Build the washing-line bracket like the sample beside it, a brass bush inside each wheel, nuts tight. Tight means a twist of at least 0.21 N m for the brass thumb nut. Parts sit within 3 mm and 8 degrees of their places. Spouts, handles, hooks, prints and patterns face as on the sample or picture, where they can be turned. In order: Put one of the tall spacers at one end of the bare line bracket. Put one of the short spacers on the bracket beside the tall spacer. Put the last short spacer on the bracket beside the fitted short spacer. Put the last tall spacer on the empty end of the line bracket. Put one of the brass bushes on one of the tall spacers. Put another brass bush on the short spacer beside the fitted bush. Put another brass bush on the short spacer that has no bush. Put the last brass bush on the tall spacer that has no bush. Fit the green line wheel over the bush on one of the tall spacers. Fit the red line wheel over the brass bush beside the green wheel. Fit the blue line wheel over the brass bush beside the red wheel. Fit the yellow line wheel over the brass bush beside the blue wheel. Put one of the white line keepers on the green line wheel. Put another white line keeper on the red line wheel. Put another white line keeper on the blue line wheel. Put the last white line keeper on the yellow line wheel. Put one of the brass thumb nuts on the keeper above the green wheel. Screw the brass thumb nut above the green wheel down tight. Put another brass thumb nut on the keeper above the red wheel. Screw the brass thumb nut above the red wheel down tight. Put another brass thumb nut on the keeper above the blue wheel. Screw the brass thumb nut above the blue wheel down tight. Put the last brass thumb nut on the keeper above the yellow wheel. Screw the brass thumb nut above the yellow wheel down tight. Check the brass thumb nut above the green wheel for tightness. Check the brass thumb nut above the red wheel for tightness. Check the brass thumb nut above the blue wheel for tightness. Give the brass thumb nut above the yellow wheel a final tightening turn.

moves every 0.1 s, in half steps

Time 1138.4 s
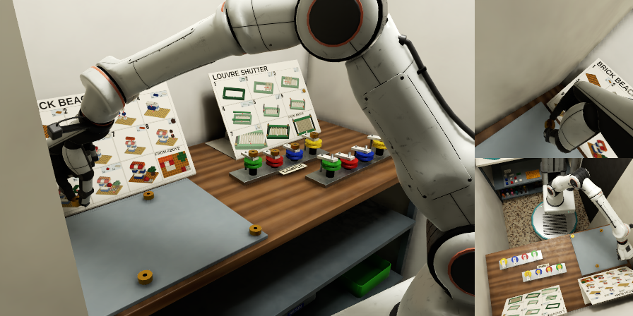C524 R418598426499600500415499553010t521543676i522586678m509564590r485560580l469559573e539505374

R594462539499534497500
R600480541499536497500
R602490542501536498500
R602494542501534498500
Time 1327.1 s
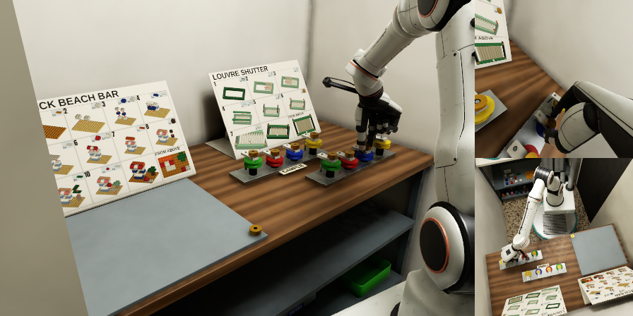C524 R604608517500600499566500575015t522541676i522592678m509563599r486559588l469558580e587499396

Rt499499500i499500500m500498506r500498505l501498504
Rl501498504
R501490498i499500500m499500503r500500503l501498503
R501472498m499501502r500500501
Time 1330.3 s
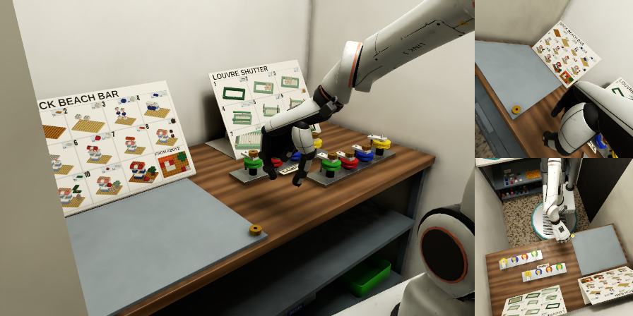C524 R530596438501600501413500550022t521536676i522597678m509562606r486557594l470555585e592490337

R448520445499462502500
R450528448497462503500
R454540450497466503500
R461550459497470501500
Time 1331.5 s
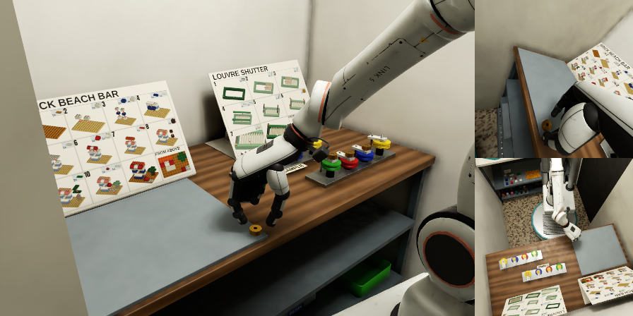C524 R515613423500600500401500514022t522536676i522597678m509562606r486557594l470555585e588488349

R498508499
R498514499
R499520497
R499518497
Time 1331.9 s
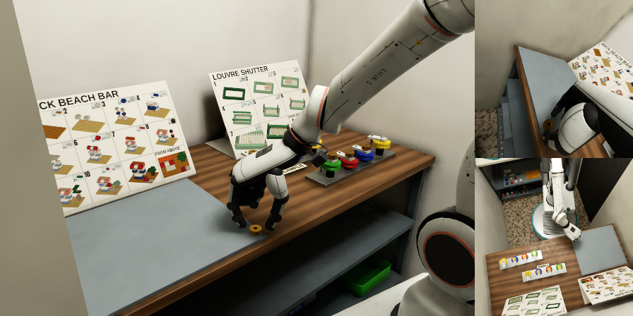C524 R514616422500600500401500514022t522536676i522597678m509562606r486557594l470555585e587488351

R500512500
R500508500
hold
hold
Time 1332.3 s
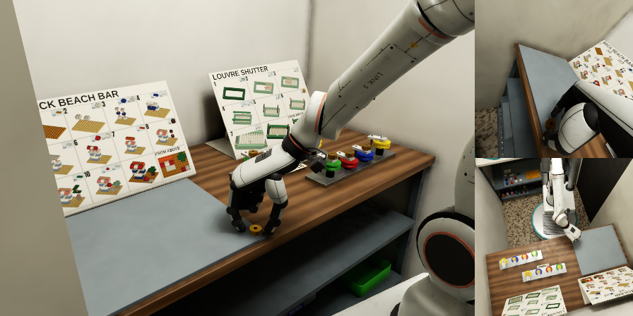C524 R514618422500600500401500514022t522536676i522597678m509562606r486557594l470555585e586488353

hold
Rt500505501i500495500
hold
Rt500505500i500495500
Rt500506500i500494500
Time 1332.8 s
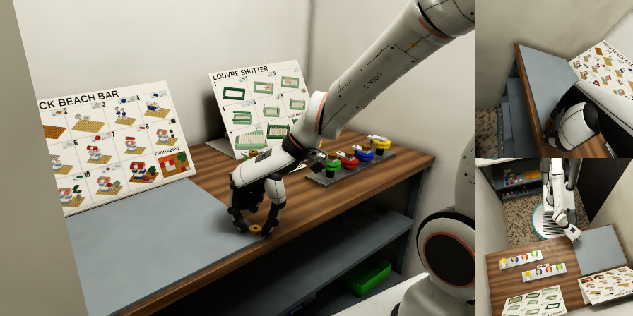C524 R514618422500600500401500514015t522540677i522592678m509562605r486557594l470555585e586488353

Rt500505500i500494500
Rt499505500i500494500
Rt500503499i500497499
Rt500506498i501493498m500500497r500501497l500500498
Rt501510497i502490497m500499495r500500496l501501496
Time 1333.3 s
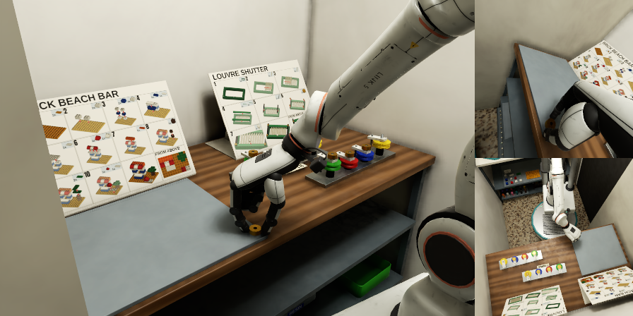C524 R514618422500600500401500514011t521543677i522588678m509562605r486557593l470555584e586488353

Rm500500495r500500496
Rt501512497i501489497m500500495r500500496l501501496
Rt501511497m500500495r500500496l501501496
Rm500500496r500501496
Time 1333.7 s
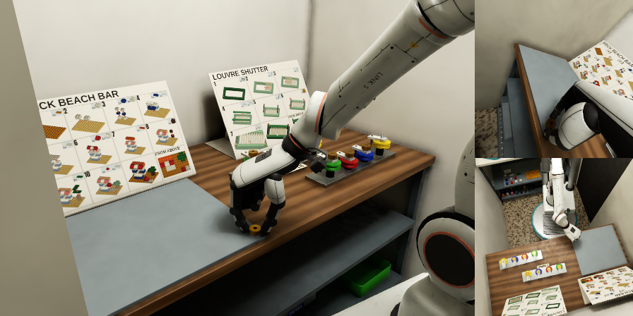C524 R514618422500600500401500514010t522544677i522588678m509562598r486557587l470557579e586488353

Rm500500496r500501496l500501497
Rm500500496r500501496l500501497
hold
Rm500500496r499501497l500501497
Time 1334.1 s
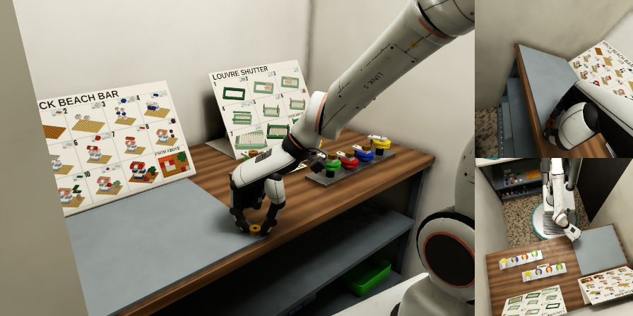C524 R514618422500600500401500514009t522544676i522588678m509562593r486558583l470558575e586488353

R504500502
Rm500501497r499502498l500501498
hold
hold
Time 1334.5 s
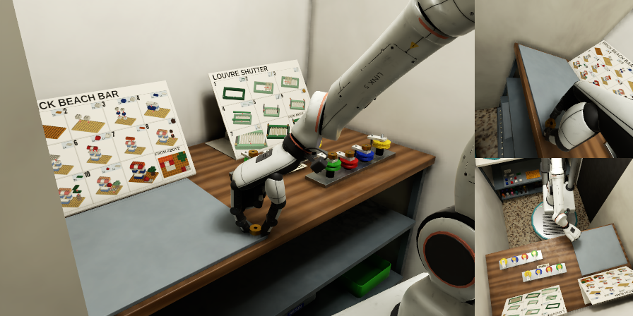C524 R514618423500600500401500514010t522544676i522588678m509563590r486560580l469559573e586488353

R502486501m500501499r500502499
R502470501
R508446506500502500500
R516432513500506500500
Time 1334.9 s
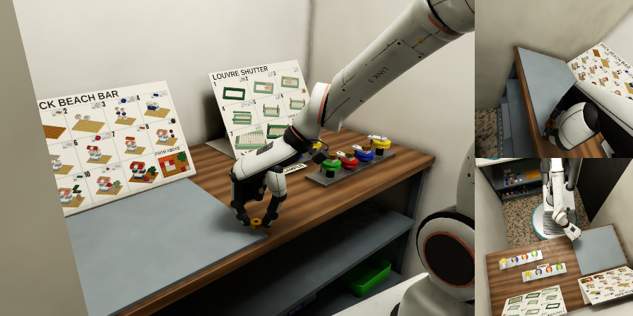C524 R515612423500600500401500515010t522544676i522588678m509564589r486561580l469559572e589488349

R528430527500518500500
R540440539498530499500
R550452550498536499500
R554464556500538500500
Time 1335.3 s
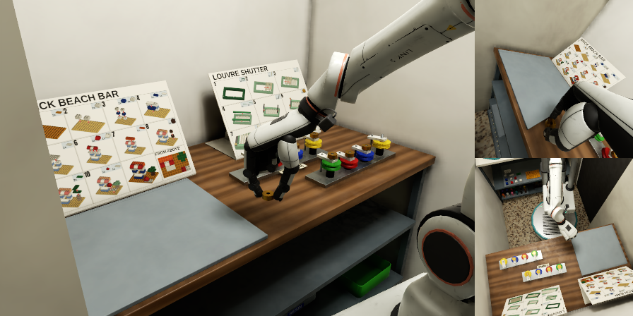C524 R523599431499600500406499534010t522544676i522588678m509564589r486561580l469559572e592489339

R558476558501538498500
R561484561501536498500
R561490561501536498500
R561494561501536498500
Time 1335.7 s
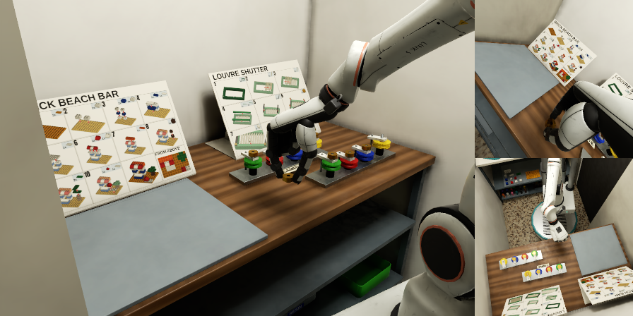C524 R535595444499600499419499559010t522544676i522588678m509564589r486561580l469559572e590489338

R561496561502536496500
R563498562502538496500t499510498i502488497
R563500562503538499500
R561500561503536499500
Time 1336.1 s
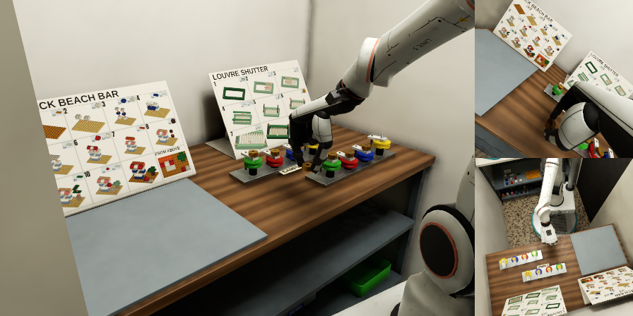C524 R549594457499600499438500579011t521544677i522588678m509564589r486561580l469559572e588489341

R561498561503536497500
R561498561502538496500
R561500561501538498500
R560500563503536499500
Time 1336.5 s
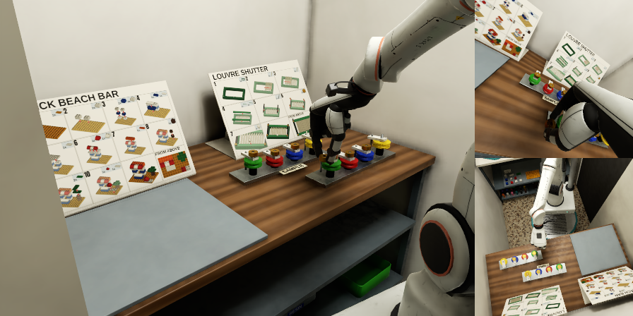C524 R562594470499600499462500593011t521544677i522587678m509564589r486561580l469559572e587488348

R563500562503536497500
R562498559502536496500
R559498560502538496500
R559500560503538497500
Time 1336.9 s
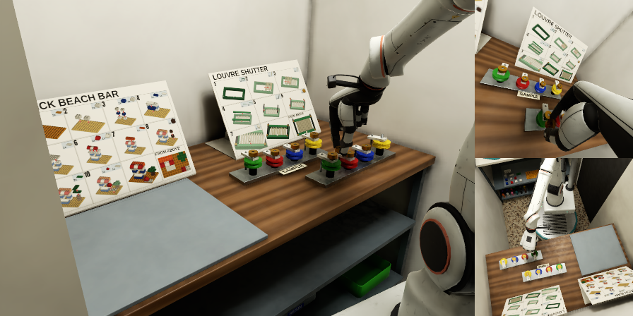C524 R575594484499600499490501599011t521544677i522587678m509564589r486561580l469559572e586488357

R561500561503536497500t501511497
R561498561503536499500
R561498561501536498500
R563498562502538496500
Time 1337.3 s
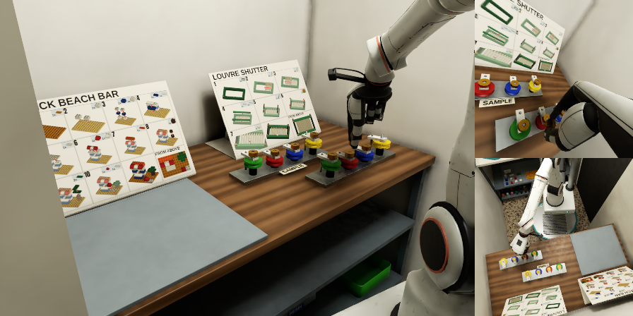C524 R588594497499600499517501599011t521544677i522588679m509564589r486561580l469559572e587489369

R561498561502538496500
R561498561503538497500
R561500561503536497500
R561500561501536498500
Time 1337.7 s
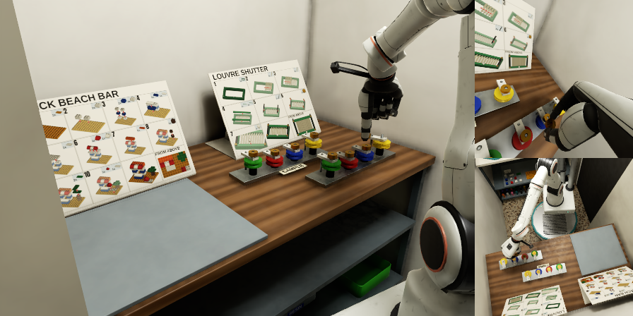C524 R601594511499600500544500590011t521544677i522588679m509564589r486561580l469559572e588493382

R562498559501538498500
R560500558502534496500
R559502560502524496500
R558506558501514498500
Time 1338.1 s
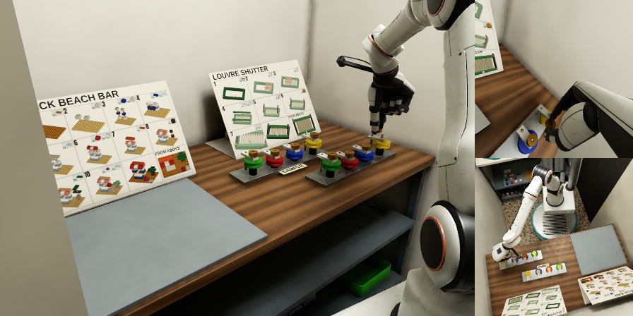C524 R615595524500600500564500577011t521544677i522588679m509564589r486561580l469559572e590500397

R544512541
R526514524
R510508511503500497500
R502502501
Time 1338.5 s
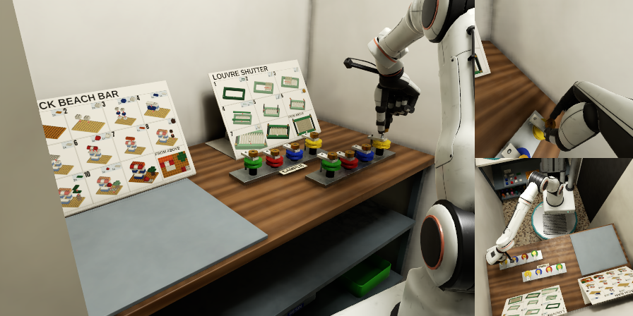C524 R621598531500600500566500575011t521544677i522588679m509564589r486561580l469559572e592504404

hold
hold
hold
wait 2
R500496496
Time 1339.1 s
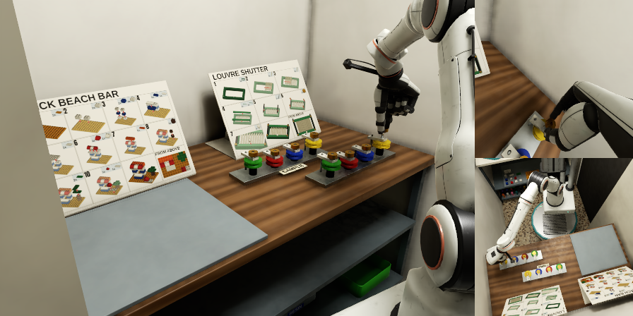C524 R621598531501600500566499575011t521544677i522588679m509564589r486561580l469559572e592504403

hold
hold
R499498497
Rt502511497
R499500497
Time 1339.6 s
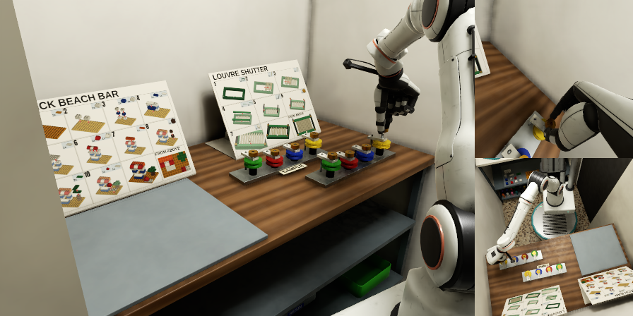C524 R621598531501600500566499575011t522544677i522588679m509564589r486561580l469559572e592504403

R498504499
R498506499
R498504499
R499502497
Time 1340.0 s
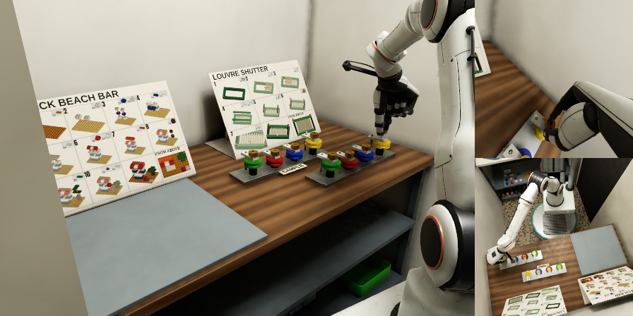C524 R621599531501600500566499575010t523544677i522588679m509564589r486561580l469559572e592504404

R499502497
R499502497
R499502497
R502504496
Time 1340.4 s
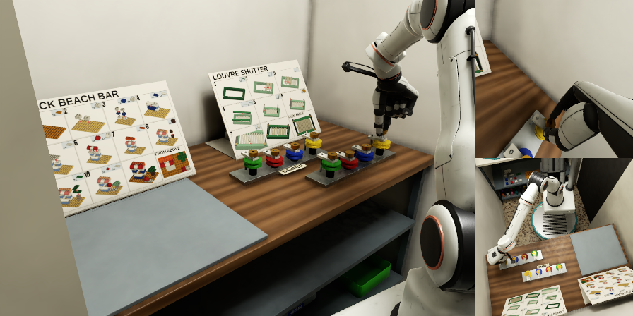C524 R621600531501600500566499575010t523544677i522588679m509564589r486561580l469559572e592504404

R501506498
R499504497t499510498
R499504497
R501502498
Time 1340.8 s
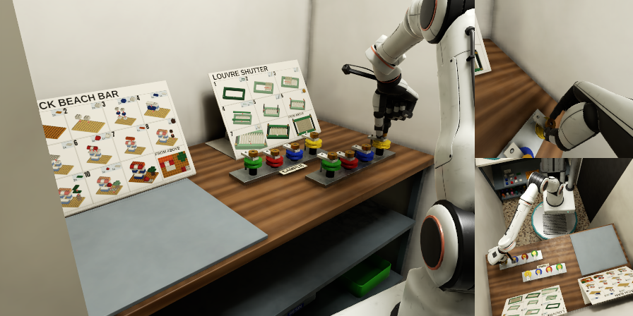C524 R621602531501600500566499575010t522544677i522587679m509564589r486561580l469559572e592505404

R501500498
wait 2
Rt501505499i501495499m500500502r500499501l500500501
Rt500496500i500504500m500500503r500499503l500499502
Rt498495500i502505500m500499504r500499503l501499503
Rt492498500i508502500m500499504r500500503l501499503
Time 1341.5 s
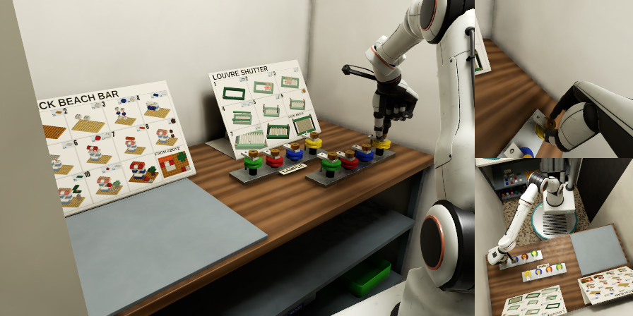C524 R621602531501600500566499575015t522541677i523590678m509564592r486560582l469558574e592505404

Rt485503500i514497500r500500503l501500503
Rt483508500i516492500m500500503
Rt488509500i510492500r500499502
Rt497510500i502491499m500500502l500499501
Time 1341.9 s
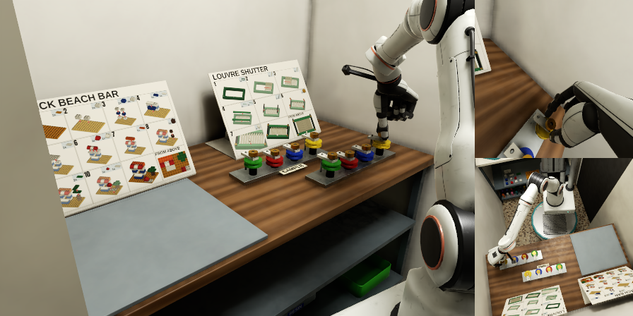C524 R621602531501600500566499575006t503546677i541584679m509563596r486560585l469558577e592505404

Rt506511499i496490498r500500501
Rt510511499i494489497m500500501r500500501l501500501
Rt510506499i495493498r500500501l501500501
Rt510505500i495494498m500500501r500500501
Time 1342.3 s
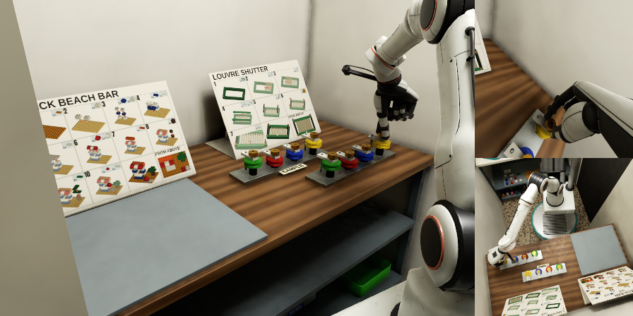C524 R621602531501600500566499575000t505551677i537579678m509563597r486560587l470558579e592505404

Rt511506499i495495498
Rt511506498i494495497r500500501l500500501
Rt512507498i493494497m500500501
Rt513508497i493494496
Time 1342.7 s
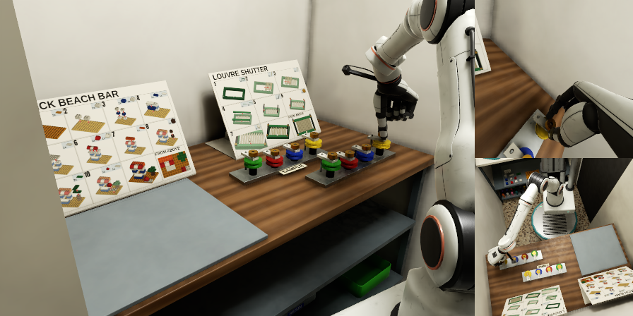C524 R621602531501600500566499575005t511547677i532583679m509563598r486560588l469557580e592505404

Rt513509497i494492497
Rt512510497i495491497
Rt510511497
Rt504499500i497502500
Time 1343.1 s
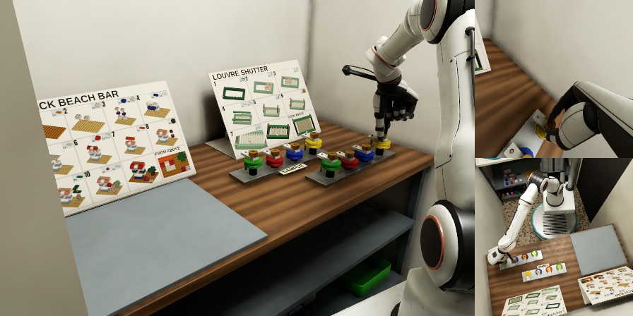C524 R621602531501600500566499575009t520544677i523586679m509563598r486560588l469557580e592505404

Rt502496500i499505500
Rt501495500i500505500
Rt495497500i505503500
Rt487501500i511499500
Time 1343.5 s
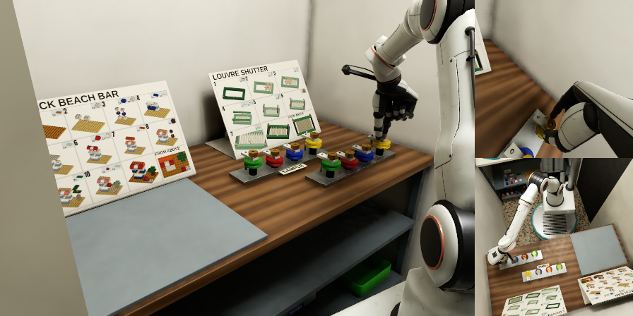C524 R621602531501600500566499575016t521539677i524591679m509563598r486560588l469557580e592505404

Rt483507500i516494500
Rt485509500i513491500
Rt494510499i506491499
Rt503510499i498490498
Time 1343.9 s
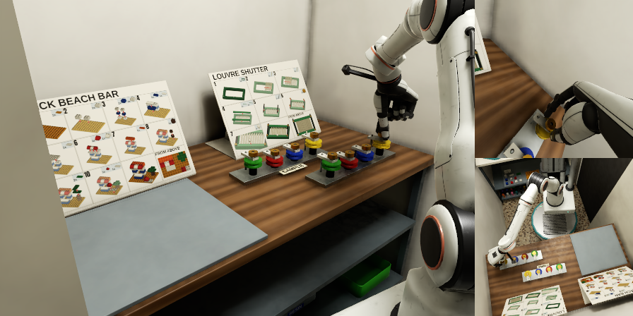C524 R621602531501600500566499575003t502548677i541583679m509563598r486560588l469557580e592505404

Rt509511499i494489497
Rt510507500
Rt510506500i496494498
Rt510506499i495494498
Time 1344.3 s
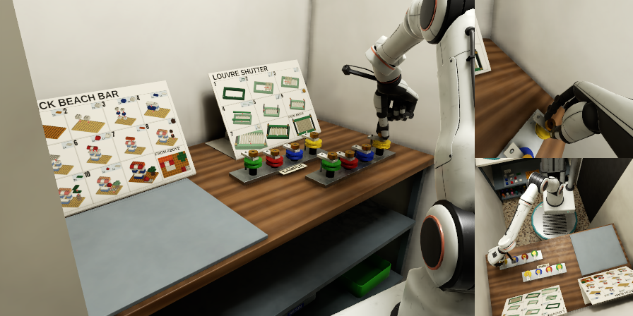C524 R621602531501600500566499575000t506551677i538579678m509563598r486560588l469557580e592505404

Rt511506499i494495498
Rt512506498i493495497
Rt514507498i493494497
Rt514508497i493493496
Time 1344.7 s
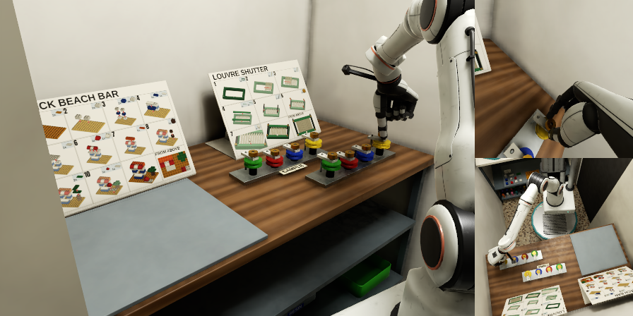C524 R621602531501600500566499575006t511546677i531584679m509563598r486560588l469557580e592505404

Rt514509497i494491497
R499498497i495490497
Rt505500500i496501500
Rt502497500i498503500
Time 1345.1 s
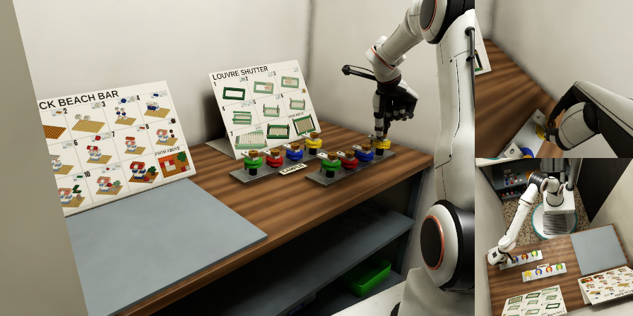C524 R621602531501600501566499575010t521543677i522587679m509563598r486560588l469557580e592505404

Rt501495500i500504500
Rt497497500i503503500
Rt490500500i509500500
Rt484505500i514496500
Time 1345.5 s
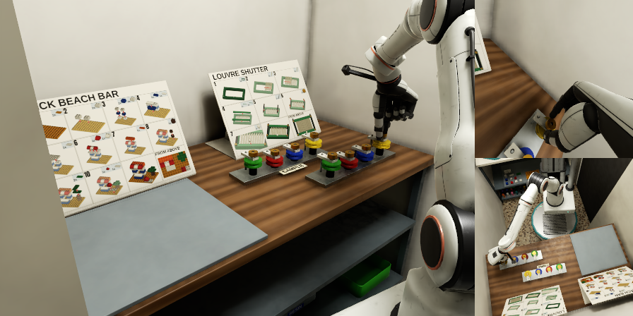C524 R621602531501600500566499575016t518540677i526591679m509563598r486560588l469557580e592505404

Rt484509500i515492500
Rt490509499i509492499
Rt500510499i501491498
Rt507511499i495489497
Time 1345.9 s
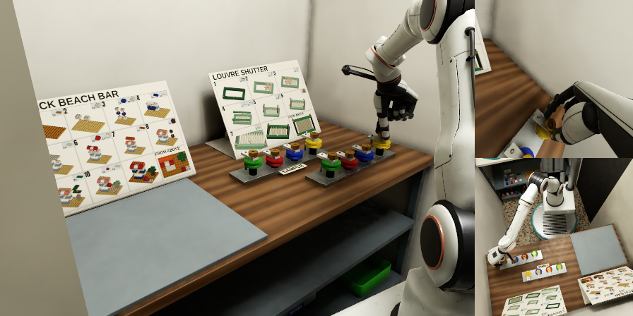C524 R621602531501600500566499575001t503550677i540581678m509563598r486560588l469557580e592505404

Rt509511499i494489497
R501498498t510507500i496493499
Rt510506499i495494498
Rt511506499
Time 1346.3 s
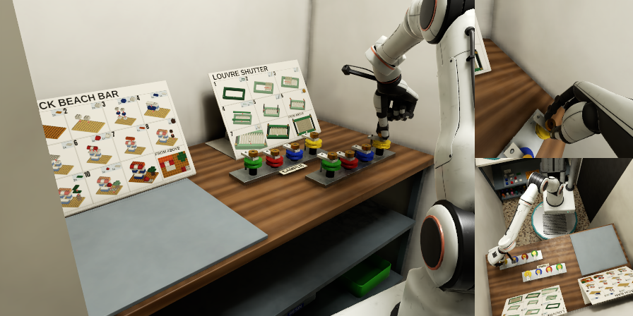C524 R621602531501600500566499575000t506550677i537580679m509563598r486560588l469557580e592505404

Rt512506498i493494497
Rt513507498i493494497
Rt514508497i492493496
Rt513510497i493492496
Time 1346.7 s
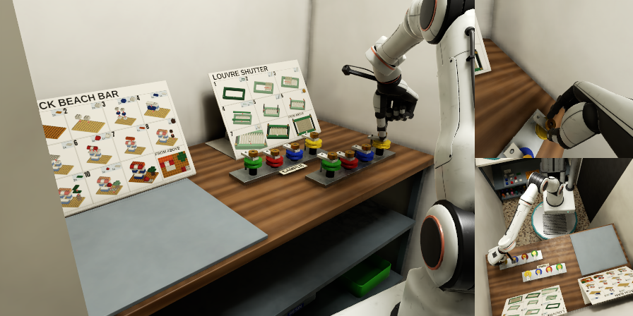C524 R621602531501600500566499575008t514544677i529585679m509563598r486560588l469557580e592505404

Rt511511497i495491497
Rt508512497i497490497
Rt502499500i498502500
Rt500495500i499505500
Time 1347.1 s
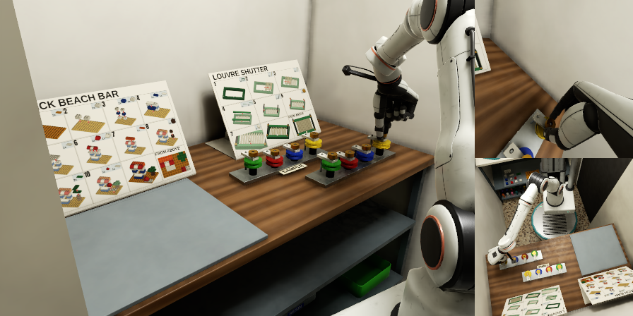C524 R621602531501600500566499575010t522543677i522587678m509563598r486560588l469557580e592505404

Rt499495500i501505500
Rt493498500i506503500
Rt487503500i513498500
Rt483508500i516493500
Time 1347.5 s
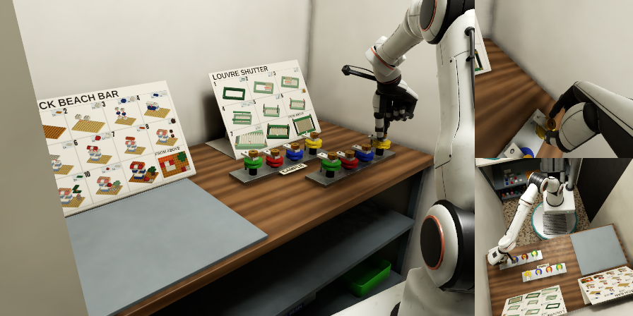C524 R621602531501600500566499575015t514540678i529591678m509563598r486560588l469557580e592505404

Rt487510500i512491500
Rt496509499i504491499
R499498497t505511499i497490498
Rt509511498i494489497
